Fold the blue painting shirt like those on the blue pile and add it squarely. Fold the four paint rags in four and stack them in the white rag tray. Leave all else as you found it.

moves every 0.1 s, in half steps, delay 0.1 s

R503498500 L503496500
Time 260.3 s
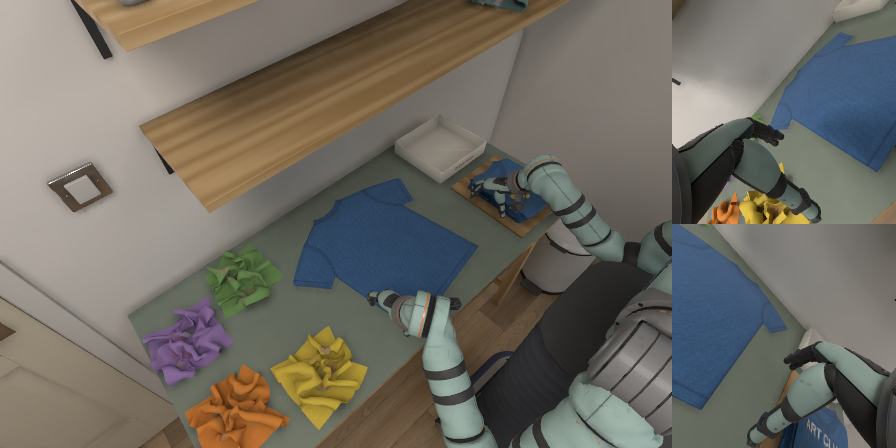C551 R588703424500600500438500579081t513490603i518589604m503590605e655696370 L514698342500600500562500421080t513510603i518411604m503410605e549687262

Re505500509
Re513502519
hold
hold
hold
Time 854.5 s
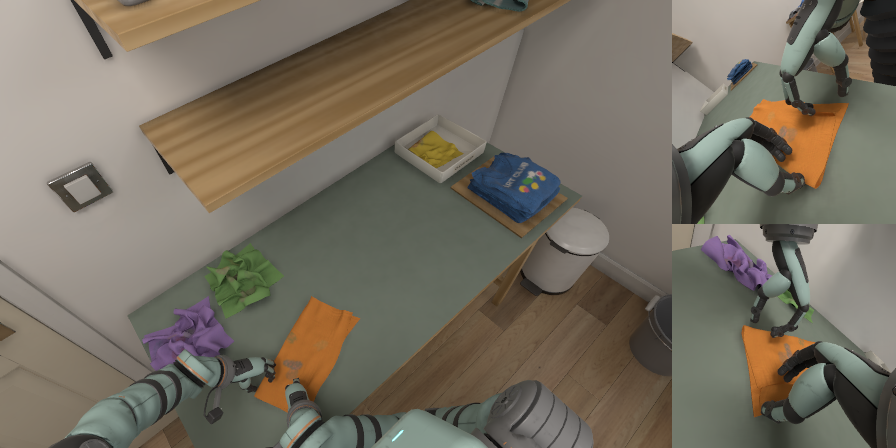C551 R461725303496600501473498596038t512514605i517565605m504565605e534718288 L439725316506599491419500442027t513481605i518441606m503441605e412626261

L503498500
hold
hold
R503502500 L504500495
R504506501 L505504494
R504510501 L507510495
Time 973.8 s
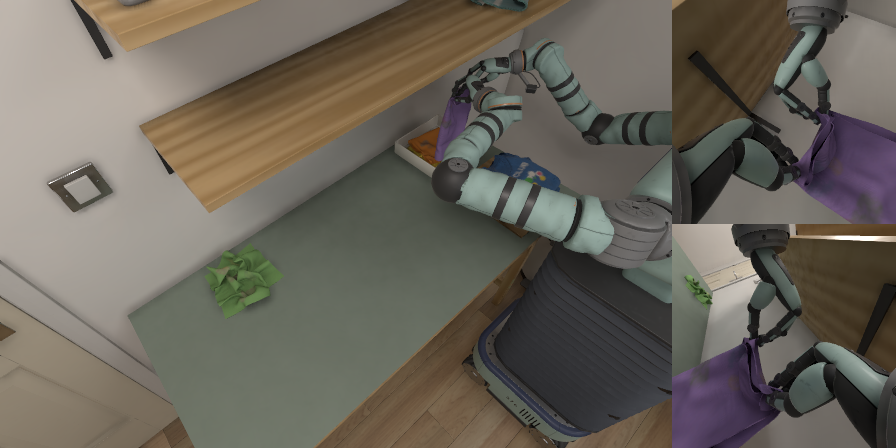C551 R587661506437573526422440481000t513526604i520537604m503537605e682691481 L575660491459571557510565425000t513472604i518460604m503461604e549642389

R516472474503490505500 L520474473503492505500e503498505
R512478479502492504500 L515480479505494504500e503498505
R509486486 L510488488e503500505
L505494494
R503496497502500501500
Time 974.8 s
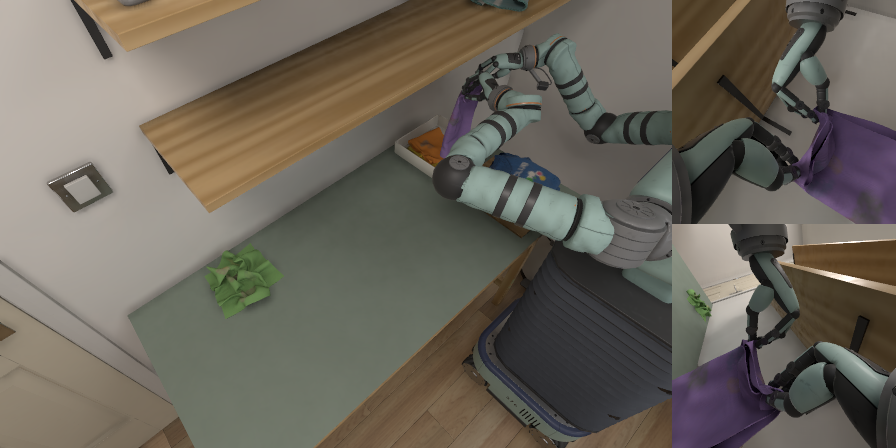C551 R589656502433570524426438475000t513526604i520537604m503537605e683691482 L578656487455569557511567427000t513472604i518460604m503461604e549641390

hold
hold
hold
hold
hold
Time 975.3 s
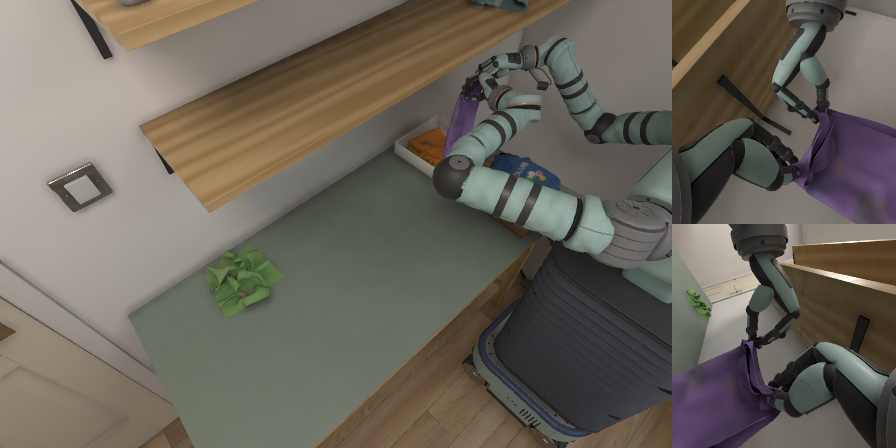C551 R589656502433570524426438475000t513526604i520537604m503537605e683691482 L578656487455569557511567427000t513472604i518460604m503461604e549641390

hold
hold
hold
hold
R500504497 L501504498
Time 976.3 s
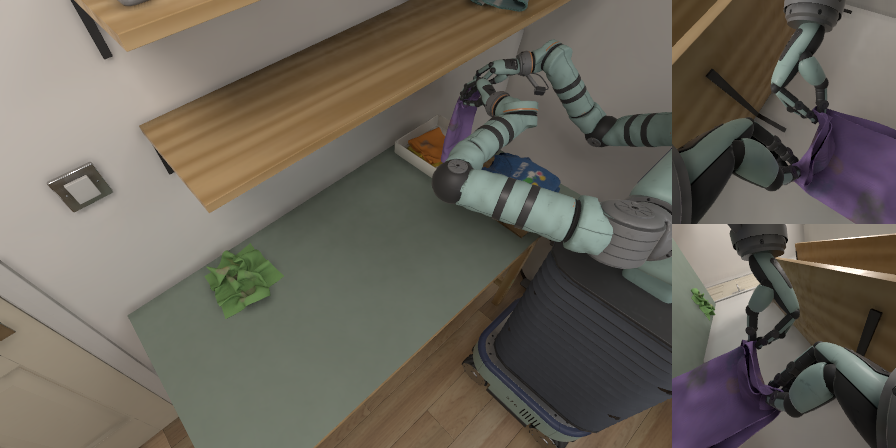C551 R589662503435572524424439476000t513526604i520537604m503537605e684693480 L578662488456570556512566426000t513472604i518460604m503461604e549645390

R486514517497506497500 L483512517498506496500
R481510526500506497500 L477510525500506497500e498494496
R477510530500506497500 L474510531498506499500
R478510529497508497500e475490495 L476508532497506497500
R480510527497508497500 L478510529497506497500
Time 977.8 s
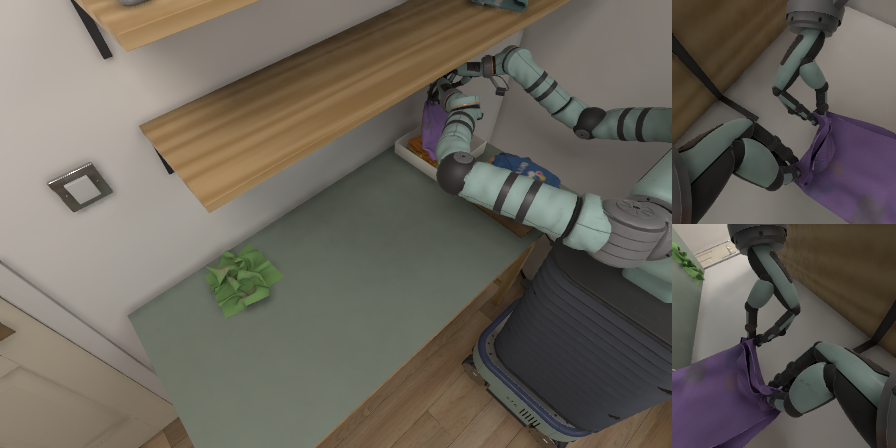C551 R572675526445578528417444493000t513525604i520537604m503537605e671683480 L559675511470576557504561421000t513472604i518460604m503461604e554645396

R481512529497504497500 L478512529497504497500
R484514526498504499500 L480512527498504499500
R485514521498504499500 L481514526498502499500
R489516517497506497500 L484514523497502497500
R493520512497506497500 L487516518497504497500
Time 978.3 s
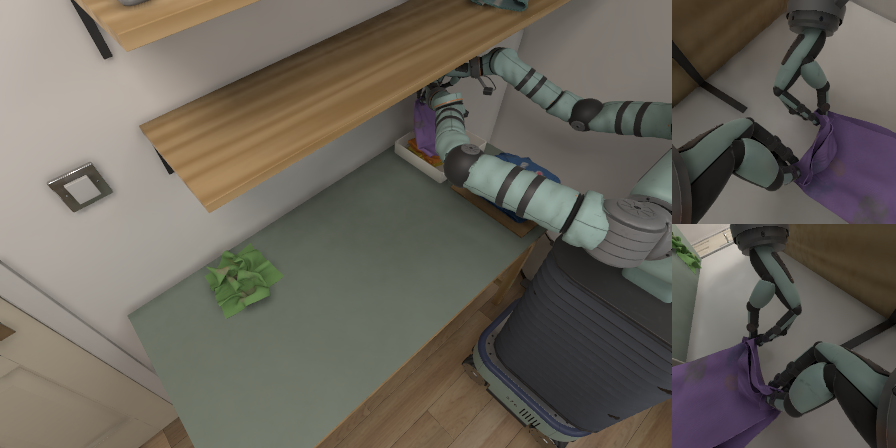C551 R566680533447580528416446498000t513525604i520537604m503537605e665676481 L553680520474579556503559419000t513472604i518460604m503461604e559645403

R495528509497504497500 L491522514497504497500
R498530506495504496500 L492528509495504496500
R499532502495504496500 L495532506495504496500
R500534497495504493500 L497534503495504496500
R505534494495504493500 L501536498494504495500
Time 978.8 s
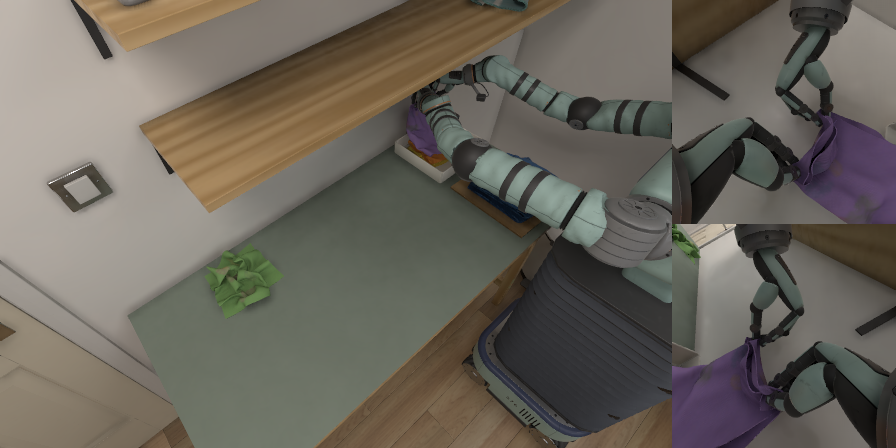C551 R565690535452584526414449503000t513525604i520537604m503537605e663675480 L550689523479582554502555417000t513472604i518460604m503461604e565647409

R509532489492504494500 L506536492492502494500
R512526486490502494500 L507532488492502494500
R512516486491502492500 L510526485492502494500
R510512485491502492500 L511518483490502494500
R510508485491502492500 L511512483488502493500
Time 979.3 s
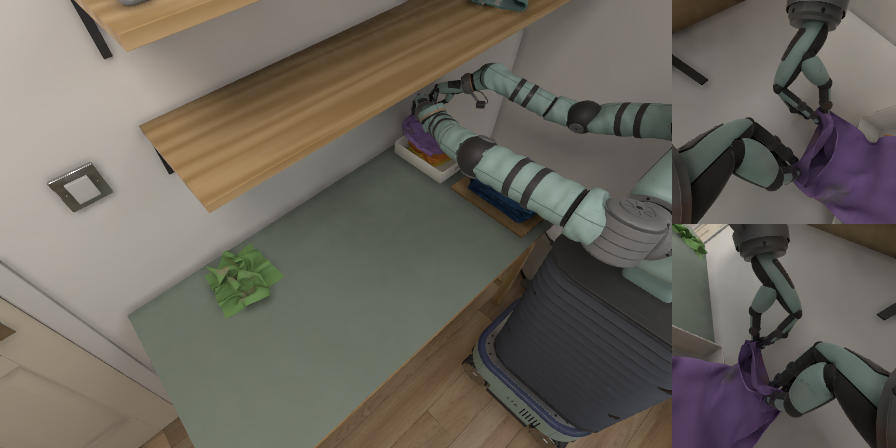C551 R567698533458589520411456510000t513525604i520537604m503537605e664678479 L552697521486587548503549413000t513472604i518460604m503461604e568646411

R512504486491500492500 L513508482489500491500
R512504486491500492500 L511506481489500491500
R511504483489502491500 L511506481488502493500
R511502483489502491500 L511504481488502493500
R513502485490500494500 L511504481488500493500
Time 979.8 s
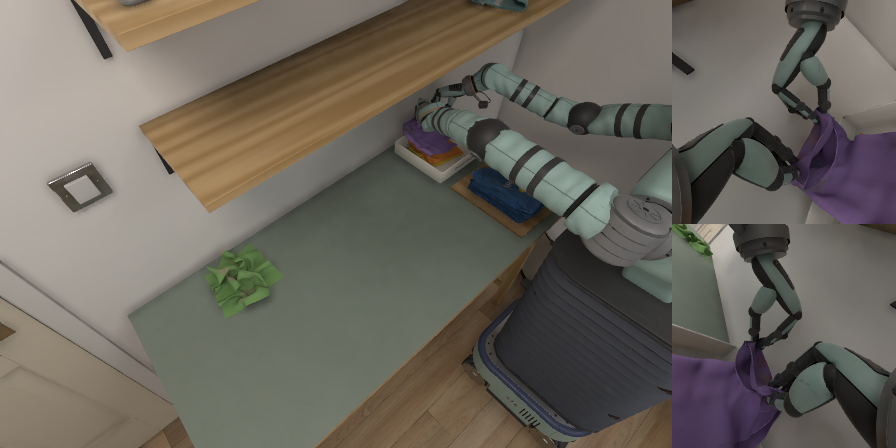C551 R570700529466593512408464514000t513525604i520537604m503537605e665679479 L555700518494592539505539408000t513472604i518460604m503461604e573637415

R513504485490500494500 L512506479488500493500
R511504483489502491500 L512506479490500494500
R511504483489502491500 L512504479491500492500e510494506
R511504483490500494500 L512504479489502491500e509498505
R513502482490500494500 L511504481488502493500e509500505
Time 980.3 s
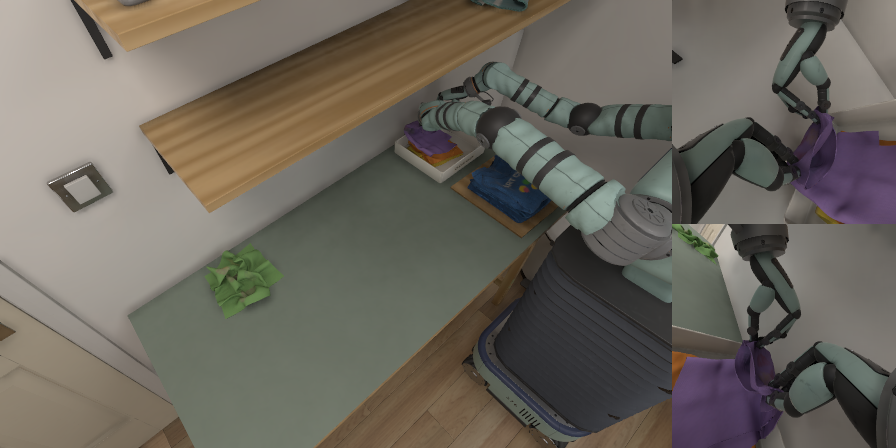C551 R573703525473596503406472518000t513525604i520537604m503537605e666680479 L558702514502596529507529405000t513472604i518460604m503461604e577633417

R513502482491500492500 L511504481490500494500
R510502485492500494500 L510502482491500492500
R507500488494500495500 L509500486494502495500
R506498490495500496500 L507500488494502498500
R504496493
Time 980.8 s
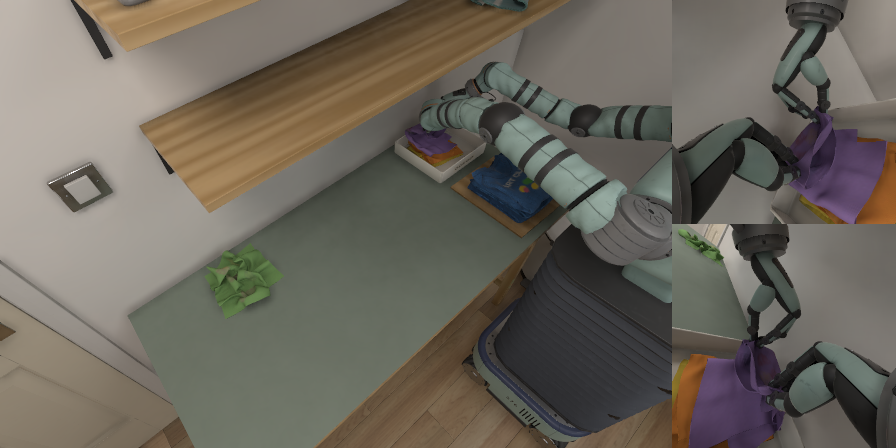C551 R576704522478597496404479520000t513525604i520537604m503537605e666681479 L560704510507597522507521403000t513472604i518460604m503461604e578631417

L502496494
hold
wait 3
R502496494
L502496494
hold
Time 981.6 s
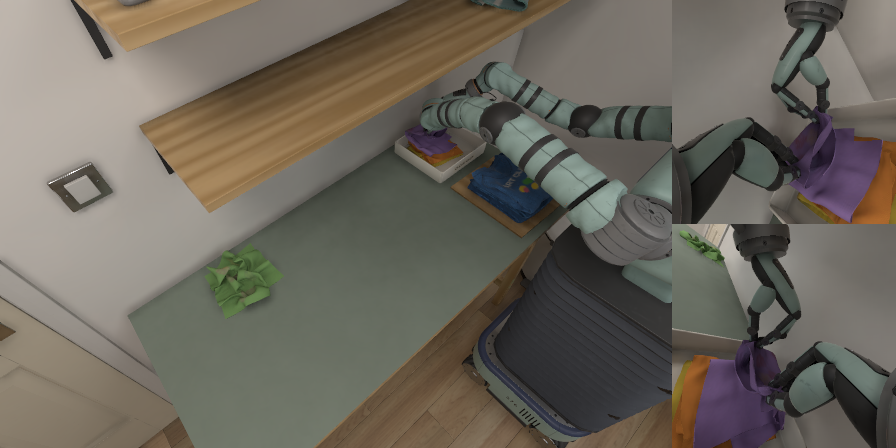C551 R576704521478598496404479520000t513525604i519537604m503537605e666681479 L561704510507597521508521402000t513472604i518460604m503461604e577630417

hold
hold
R503490497503500503500 L500492494504498501500
R503482497506500505500 L500484494507498504500
R502474494508500506500 L501476493509500508500
R502468491511498509500 L503470490511498509500
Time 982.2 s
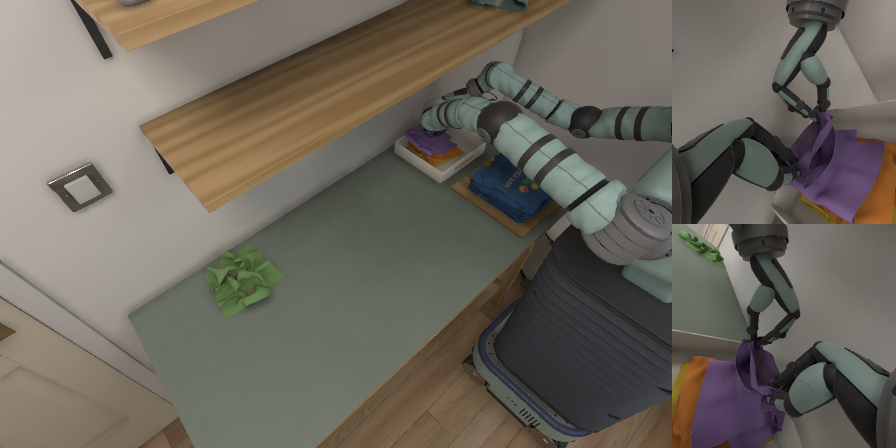C551 R576702521476597499405476520000t513525604i520537604m503537605e668683479 L560702510505597525508524403000t513472604i518460604m503461604e574628414

R503464490515498510500 L505464488514498509500
R506460490517498511500 L506460487515498510500
R507458488515498513500e506514492 L509458486517498511500
R507458488515498513500 L509458486517500511500
R506456487515498513500 L507456485517500511500e468506470
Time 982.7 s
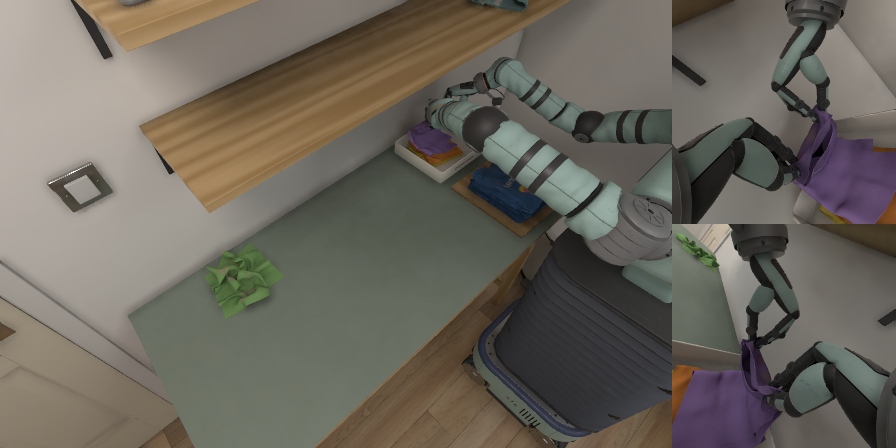C551 R577692519465593512408464514000t513525604i520537604m503537605e671687477 L561692508494593537506538408000t513472604i518460604m503461604e562626403

R509456486515498510500 L510456485517498511500
R512454486515498510500 L513454485517498511500
R514452483515496513500 L514452483514498512500
R516448477515496513500 L518450479514498512500
R519446474514498512500 L522448474514498512500
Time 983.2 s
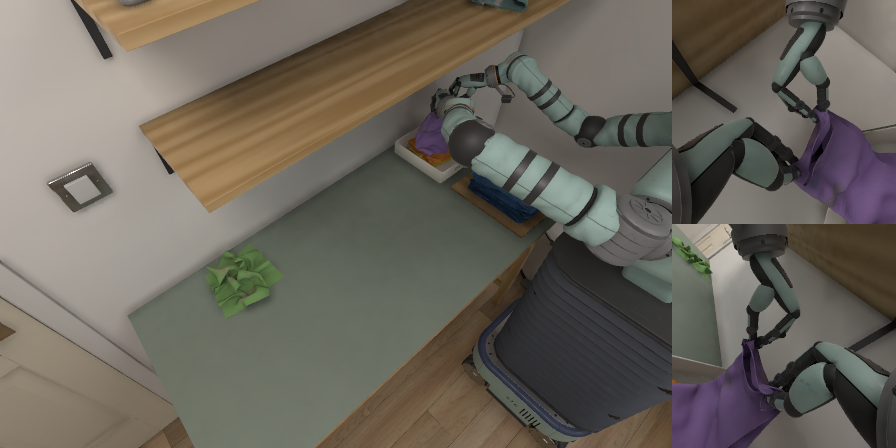C551 R579680516455586524412452506000t513525604i520537604m503537605e675691477 L564679504483585550503551414000t513472604i518460604m503461604e555625395

R522448471514498512500 L523448470515498510500
R523450470514498512500 L524450468515498510500
R524452468514498512500 L525454467514498512500e493484481
R525458467512496510500 L525458467512498510500
R527462465509498508500 L527462465509498508500
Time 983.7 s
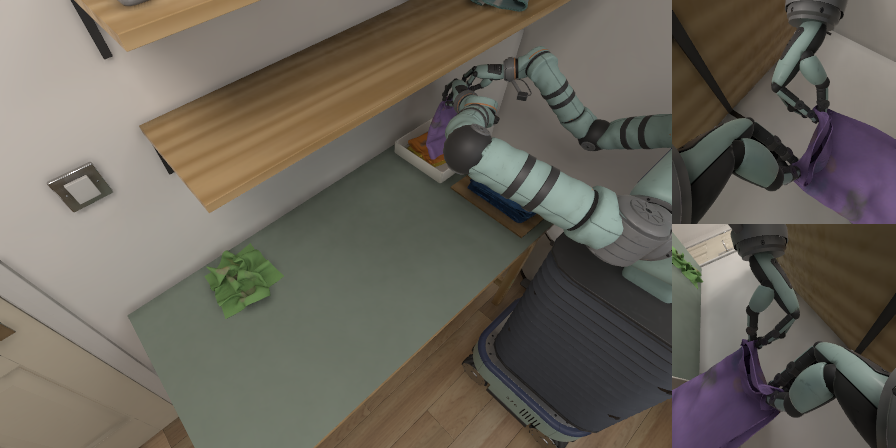C551 R585666509445576534418442497000t513526604i520537604m503537605e679694476 L570666496473575561498562422000t513472604i518460604m503461604e552621388

R528464463506500505500 L528466463506500505500
R531468460505500504500e504510493 L531468460505500504500
R533470457505500504500 L532468459505500504500
R533470457505500504500 L533470457505500504500
R533470457503498503500 L534472456503500503500e500482484
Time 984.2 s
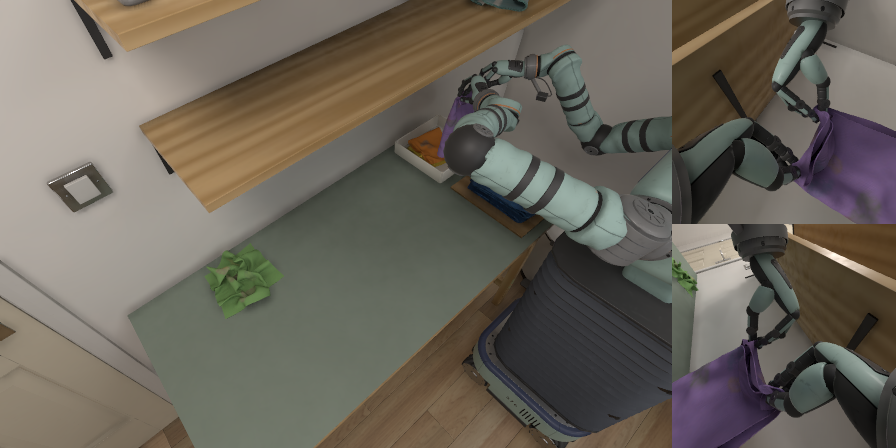C551 R593657498441571538421438494000t513526604i520537604m503537605e681697475 L578657486469570565495567426000t513472604i518460604m503461604e550617382

R533470455500500500500 L533472457e503474484
R532470456497500497500 L533470457497502500500
R532470456494500495500 L534468456494502495500
R534472456491502492500 L533470455489502491500
R533474457489502491500 L532474456489502491500
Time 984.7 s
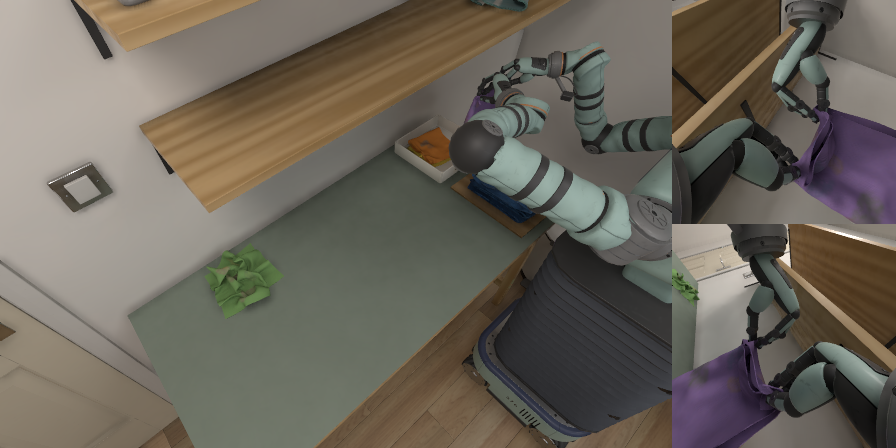C551 R602650487442573537420440495000t513526604i520537604m503537605e681694477 L587650474471572563496565424000t513472604i518460604m503461604e551609376

R531476460488502490500e484472516 L531476460489502491500e512464479
R527478465486502488500 L525480467486502491500e512464479
R523482470486502488500 L524482471483502489500
R520486473485502487500 L522484474485502487500
R520486473483502489500 L519486474485502487500
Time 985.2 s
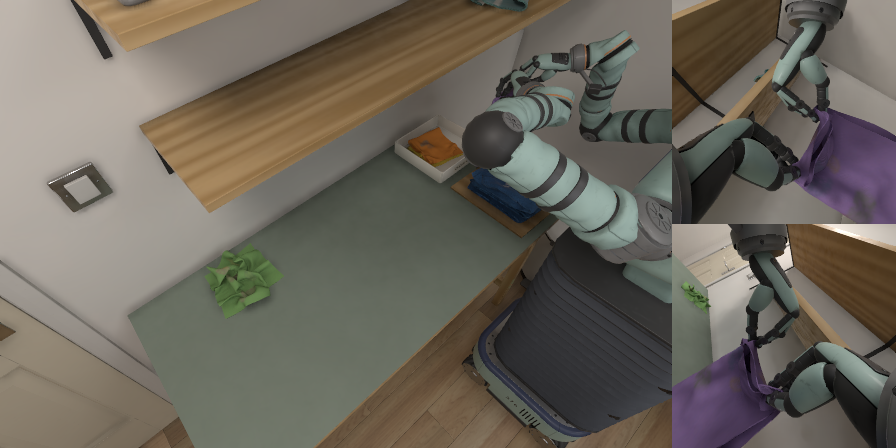C551 R610645477451582529415448504000t513526604i520537604m503537605e678684483 L595645465480581554500556417000t513472604i518460604m503461604e554600370

R519486474483500489500 L518486476483502489500
R516488477485500487500 L518488479483502489500
R515490482486502488500 L514490483486502488500
R513492485488502490500e507468519 L509492486488502490500
R507494488489500491500 L506494490491502492500
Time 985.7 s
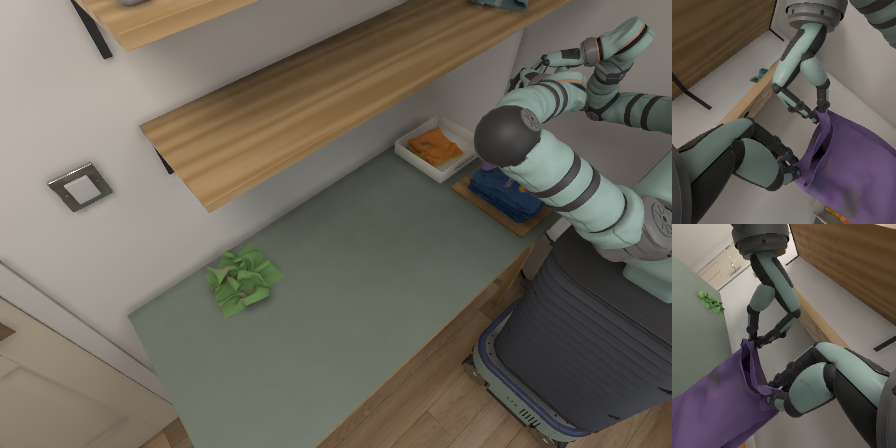C551 R615643471461591517410459512000t513525604i520537604m503537605e681673491 L600643459491590543504543410000t513472604i518460604m503461604e556596365

R505496491491500495500 L505496494494500495500
R504496495 L504498495497500497500
R504496498498500499500 L503498497
hold
hold
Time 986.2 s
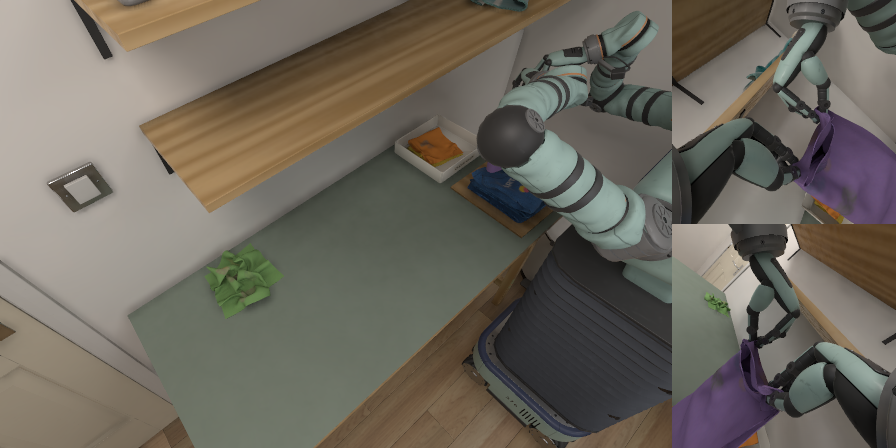C551 R616643470465593513408463514000t513525604i520537604m503537605e682670493 L600643458494592539505540408000t513472604i518460604m503461604e556595364

hold
hold
hold
L502498501
hold
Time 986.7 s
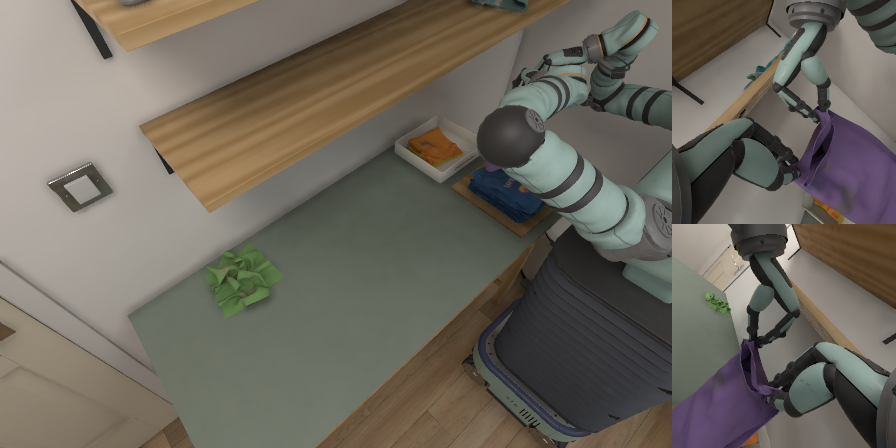C551 R616643470465593513408463514000t513525604i520537604m503537605e682670493 L600643458494592539505540408000t513472604i518460604m503461604e556595364

L501498498
hold
hold
hold
hold
